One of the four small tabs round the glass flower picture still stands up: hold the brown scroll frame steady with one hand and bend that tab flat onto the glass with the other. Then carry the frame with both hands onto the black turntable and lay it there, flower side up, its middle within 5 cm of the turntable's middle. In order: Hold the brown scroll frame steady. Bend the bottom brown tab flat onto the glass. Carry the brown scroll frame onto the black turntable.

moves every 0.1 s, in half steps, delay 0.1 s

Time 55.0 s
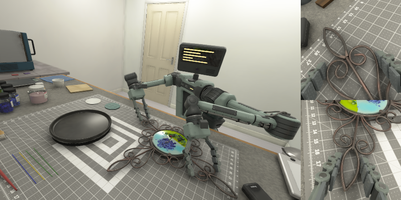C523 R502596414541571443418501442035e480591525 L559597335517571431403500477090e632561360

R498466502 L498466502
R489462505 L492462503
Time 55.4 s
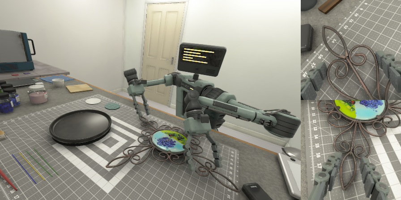C523 R501589414541571443418501442037e479587524 L557591335517571432403501477090e630559360

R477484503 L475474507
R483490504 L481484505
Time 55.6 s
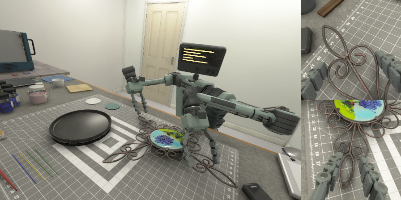C523 R498586415541571443418501442028e479585524 L554588335517571431403501477090e628556360

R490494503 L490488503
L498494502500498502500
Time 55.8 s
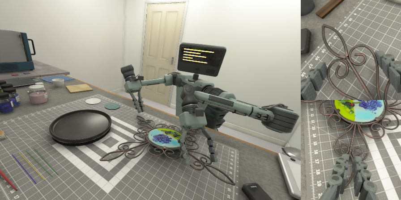C523 R496585415542571443418501442002e479584524 L553587336517571431403501477090e625554359

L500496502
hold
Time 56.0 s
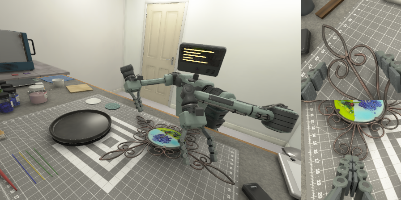C523 R496585415541571443418501442000e479584524 L553587336516571431403500477090e625554359

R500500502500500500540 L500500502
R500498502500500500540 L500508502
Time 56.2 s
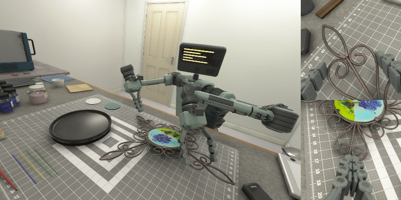C523 R496585415541571443418501442000e479584524 L552587336516571431403500477090e625554359

R500498500500500500540 L500520502
R500500500500500500540 L500532502
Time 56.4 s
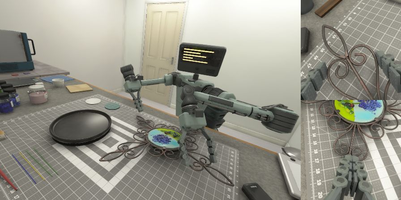C523 R496585415541571443418501442000e479584524 L553589336516571431403500477090e625554359

R500504500500500500540 L500532502
R502508502500500500540 L500524502
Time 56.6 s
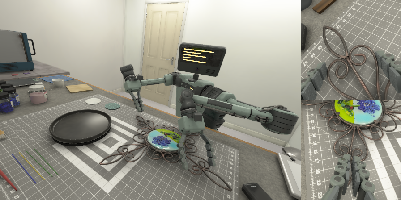C523 R496585415541571443418501442016e479584524 L553594336518571431403501476090e625555359

R502514502500500500540 L500518502
R504524503500502500531 L500514502
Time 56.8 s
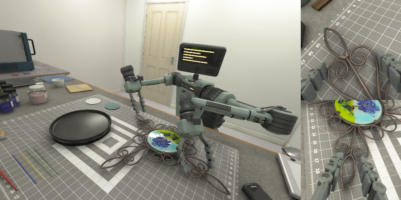C523 R496587415541571443418501442044e479585524 L553596336518571432403501476090e625556359

R504528503 L500512502499502504514
R502526502
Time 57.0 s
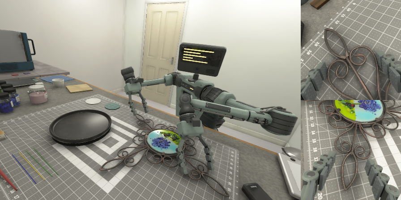C523 R497590416541571442418501443061e479587525 L553597336517570431403501476090e625556359

R502524500 L500506502
R500522500
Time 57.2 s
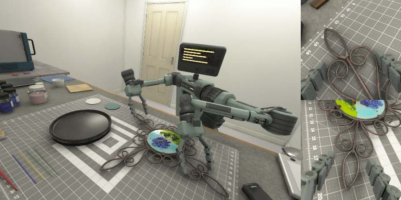C523 R497592416541571442418501443061e479588526 L553597336517570431403500476090e625556359

R500518500
R500514500 L500502500500500500500
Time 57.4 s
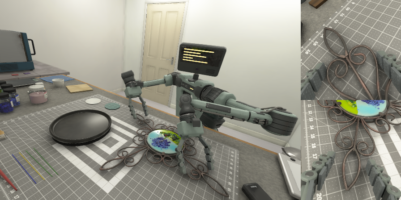C523 R497594416541571442418501443061e479589527 L552597336516571431403500477098e625556359

R500508500
R500504500
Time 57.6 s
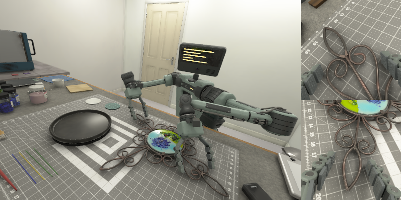C523 R497596416541571442418501443061e479590527 L552597336517571431403500477104e625557359

hold
R500500500500500500460 L502500500500500500460
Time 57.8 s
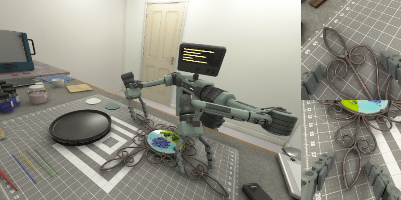C523 R497596416541571442418501443061e480590527 L552597336517571431403500477104e625557359

R500500500500500500460 L500500500500500500460
R500500500500500500460 L500500500500500500460
hold
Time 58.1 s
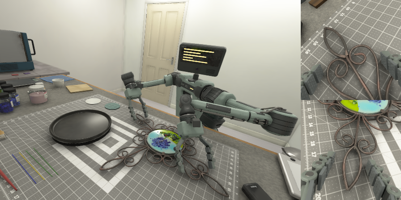C523 R497596416541571442418501443060e480590527 L552597336517571431403500477103e625557359

R500500500500500500460 L500500500500500500460
R500500500500500500460 L500500500500500500460
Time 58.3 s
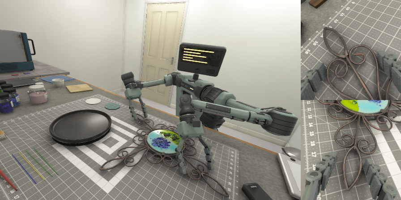C523 R497596416541571442418501443040e480590527 L552597336517571431403500477090e625557359

R502500500500500500464 L500500500500500500490
L502500500500500500490
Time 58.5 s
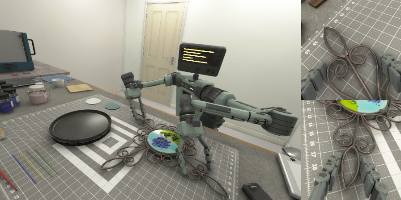C523 R497596416541571442418501443035e480590527 L552597336516571431403500477090e625557359

L502500500500500500490
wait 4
R500494500 L500496500
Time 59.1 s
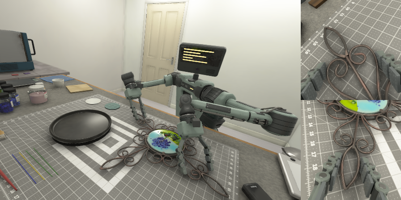C523 R497596416541571442418501443035e480590527 L552597336516571431403500477090e625557359

R500488500 L500490500
R500478500 L500478500
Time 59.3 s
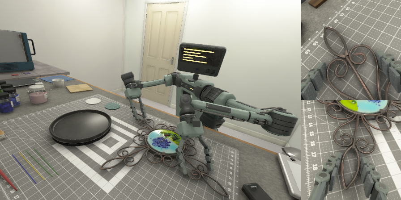C523 R497596416541571443418501443035e480590527 L553597336516571431403500477090e625557359

R498468502 L498466502
R490464503 L489462505
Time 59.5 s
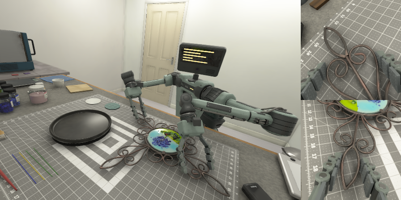C523 R497592415541571443418502443035e479588526 L552594336517571431403500477090e625556359

R481462505 L481460505
R477466505 L477466507
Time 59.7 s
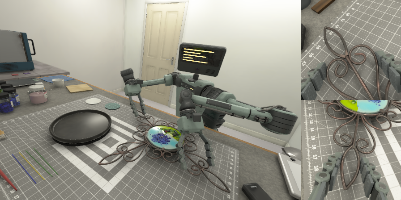C523 R496590416541571443418502443035e479587526 L551591336517571431403500477090e624555359

R477476505 L477474507e478472501
R483484504 L481484503
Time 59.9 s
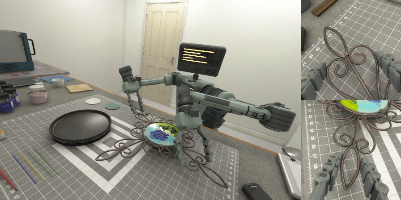C523 R493587416541571443418502443035e479585525 L549588337517571431403500477090e622552359

R490490503 L488488502
hold
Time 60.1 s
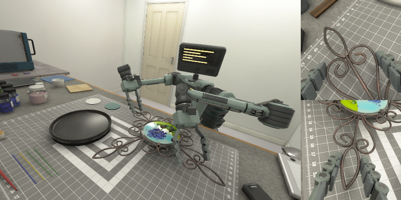C523 R491585416541571443418501443035e478583525 L546587337516571431403500477090e619550359

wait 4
L501494504
hold
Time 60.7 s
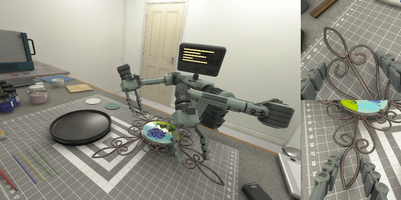C523 R491585416541571443418501443035e478583525 L546587337516571431403500477090e619549359

hold
hold
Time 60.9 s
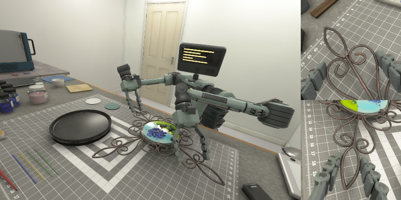C523 R491585417541571443418501443035e478583525 L546587337517571431403500477090e619549359

R494496503500502500500 L492496503
R487496506500504500500 L481496503500502500500
R476496511498506500500 L465494503500504500500
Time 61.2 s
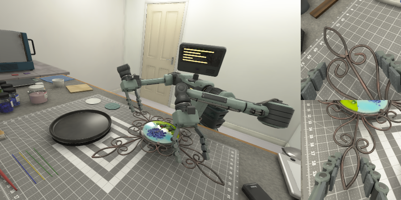C523 R490585417541571443418501443035e478583525 L546587337517571431403500477090e618549359

R466496513498508500500 L449494503500506502500
R451494517500510500500 L429492504498508502500
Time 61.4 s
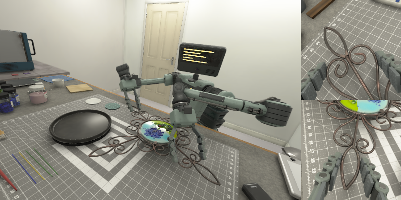C523 R488585418540571442417502444035e478583526 L542587337516571431402501478090e615547359

R442494522500512500500 L412492506500510502500e430464509
R436494525500514500500 L402492507500512502500e423462514
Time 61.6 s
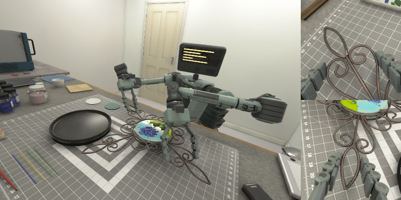C523 R483585419538571441415501447035e478583528 L535586337514571431402500481090e609545360

R434494525498514500500 L398492506498512502500
R432494525498514500500 L396494506498512502500
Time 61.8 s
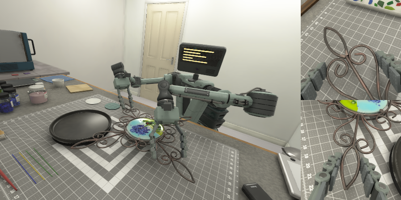C523 R476585422536571439413502451035e477582531 L524586338511571430401501486090e600540361

R432494525500514502500 L396492508500512502500
R432492525500514502500 L396492508500512502500
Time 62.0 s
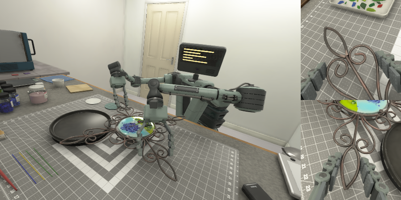C523 R466585425532570437410502456035e477581534 L509586338507571430400501491090e586538364

R434492523500514500500 L396490508498512502500
R434494523500514500500 L396492508498512502500e421494533
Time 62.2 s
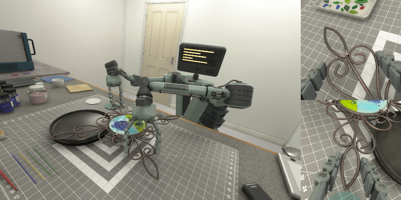C523 R459584428529571436408502460035e476579535 L498586339504571430400501496090e577537368

R434494521500514502500 L396492508499512504500e422496538
R432494521500512502500 L396492508499512504500e420502541
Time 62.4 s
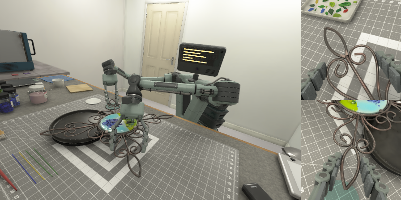C523 R451584431526571434407502465035e476578535 L486585340501571430400501501090e568537372

R432496521500512500500 L396492508498512502500
R432496521498514500500 L396492510498512502500
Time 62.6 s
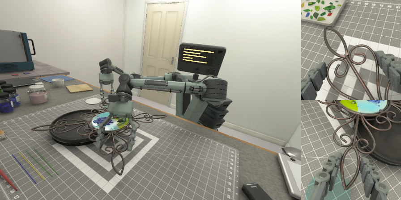C523 R444583433523571433405502468035e476576535 L475585341497571430400501505090e559538377

R435496519498512502500 L398492508497512504500
R437496518500512502500 L402492509497512504500
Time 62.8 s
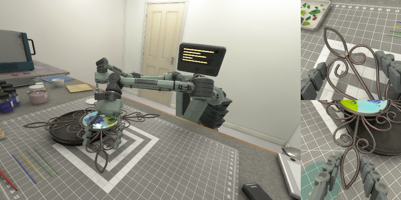C523 R436584435521570432404502473035e476575534 L463585342495571430400502509090e549541384

R443498516500512500500 L412494508497510504500
R460508511500508500500 L439504506497508504500
